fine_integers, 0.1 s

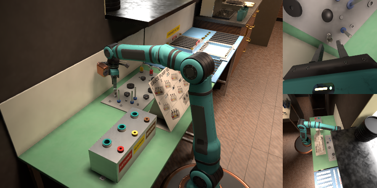R 749 -137 905, 0 0 -100, -72 70 0, 42. Base. Camera -27 892 1666, 41 -73 -54, -86 -51 3
74911,-13668,90477,12232,-28891,-40,4162,0,0,0

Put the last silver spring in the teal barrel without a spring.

74888,-13666,90162,12235,-28888,-30,4162,5,16,0
